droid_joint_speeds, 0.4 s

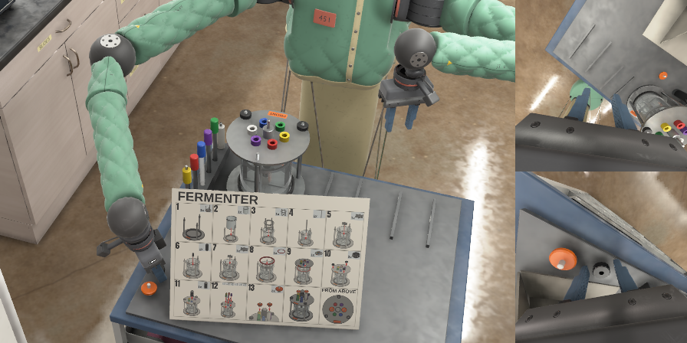R joints 86 36 -96 66 -76 84 75, 953 -274 25, -17 17 -97, -73 -68 0, 45. L joints 101 56 -83 128 104 -99 -80, 589 212 289, 0 0 -100, 46 -89 0, 40. Torso joints 715. Base. Camera 1897 184 1304, -71 -17 -68, -25 97 2

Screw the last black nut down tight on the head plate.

[0.00, 0.01, 0.01, 0.00, 0.01, 0.00, 0.01, 0.96, 0.00, 0.00, 0.00, 0.00, 0.00, 0.00, 0.00, 0.64, 0.000, 0.000, 0.000, 0.000]
